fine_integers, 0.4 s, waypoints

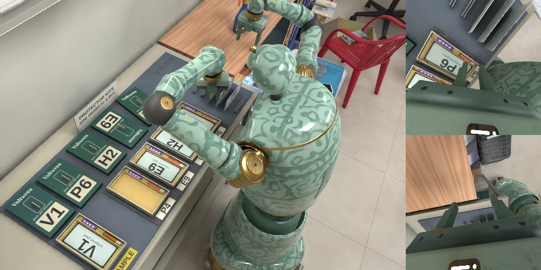R 421 -397 973, 0 0 -100, -100 -2 0, 75. L 383 -24 960, -6 -20 -98, -89 -43 14, 25. Base. Camera 37 847 1898, 24 -58 -78, -86 -50 11
42128,-39700,97286,-22433,21984,-84,7472,38295,-2437,96040,24937,-15472,871,2546,0,0,0

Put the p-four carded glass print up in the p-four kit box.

42131,-39704,97288,-22427,21978,-72,7472,37782,-12077,95433,21534,-21193,1937,2546,5,-7,2
